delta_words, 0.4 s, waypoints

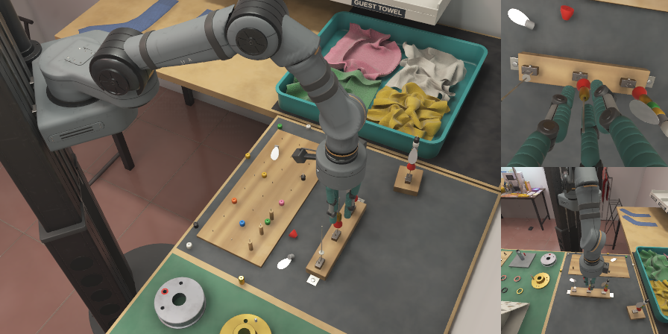R 110 1000 725, 0 100 0, -33 0 94, 25. Base. Camera 1908, -7 75 66, 100 9 0

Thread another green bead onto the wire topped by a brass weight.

R left 28 up 27 away 75 cw 5
